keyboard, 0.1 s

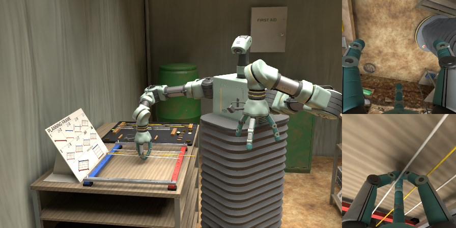R -162 714 1794, 1 100 0, 14 0 99, 0, tips 0 -8 146, 6 3 147, -6 3 147. L 292 416 1200, 0 100 0, -56 0 83, 142, tips 0 82 147, 71 -41 147, -71 -41 147. Base. Camera 743, 0 26 97, 100 2 0

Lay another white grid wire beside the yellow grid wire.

R> d1 r4 thumb 0 -3 1 index 3 1 2 middle -3 2 2
